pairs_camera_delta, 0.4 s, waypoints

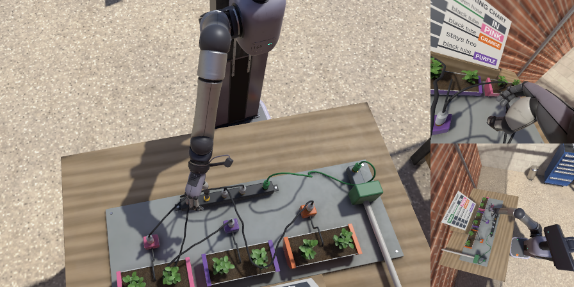R -39 183 1291, 23 63 74, -51 73 -46, 30, tips 13 18 105, 20 61 106, 5 60 105, -8 34 56. Base. Camera 2263, 0 -44 -90

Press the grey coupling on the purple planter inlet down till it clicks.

position x=+88 y=+35 z=-28 rotation rx=+0.2 ry=-8.7 rz=-15.6 grip=+1 thumb thumb_x=+0 thumb_y=+0 thumb_z=+0 index index_x=+1 index_y=+1 index_z=+0 middle middle_x=+0 middle_y=+0 middle_z=+0 ring ring_x=+0 ring_y=+0 ring_z=+0
